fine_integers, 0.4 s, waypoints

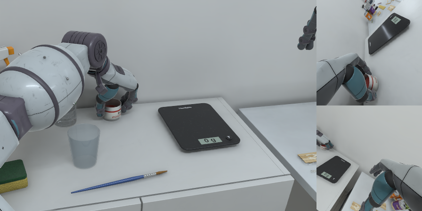R 733 -360 274, 0 0 -100, 100 0 0, 119, tips 21 -14 152, 30 130 154, 6 130 155. L 978 84 31, 32 12 -94, -34 94 0, 51, tips 21 -19 153, 30 -89 155, 6 -91 155. Camera 37 273 579, 83 -28 -48, -29 -96 7
73261,-36032,27389,22215,22207,6,11900,2125,-1354,15192,2996,12956,15362,572,13024,15452,97793,8363,3121,-4820,27556,890,5084,2117,-1850,15342,2954,-8880,15488,559,-9069,15475

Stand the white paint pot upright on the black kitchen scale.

73260,-36035,27389,22216,22207,5,11900,2124,-1353,15192,2996,12954,15362,572,13022,15453,97642,8081,4867,-4818,27558,890,3336,2223,-3126,15257,2956,-8326,15371,559,-8769,15375
